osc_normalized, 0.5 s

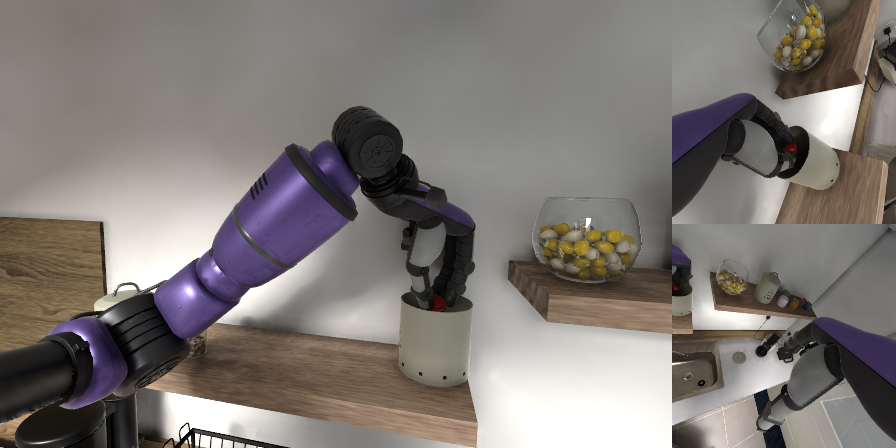R 663 5 1768, 0 0 -100, 100 0 0, 168, tips 26 -19 216, 37 182 218, 7 183 219, -22 184 213, -49 181 180. L 891 543 1514, 16 19 -97, -98 -7 -17, 16, tips 26 -60 217, 41 -107 219, 11 -98 218, -17 -72 107, -38 -71 96. Camera 396 86 1716, 51 85 -10, 86 -51 1

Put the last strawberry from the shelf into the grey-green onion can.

[-0.002, 0.000, 0.001, 0.000, 0.000, 0.000, -1.00, 0.000, 0.000, 0.000, 0.000, 0.000, 0.000, 0.000, 0.000, 0.000, 0.000, 0.000, 0.000, 0.000, 0.000, 0.000, -0.002, 0.001, -0.110, -0.007, 0.008, 0.000, 0.77, -0.001, 0.025, 0.004, 0.002, -0.017, 0.005, 0.000, -0.017, 0.002, 0.000, 0.000, 0.000, 0.000, 0.000, 0.000]
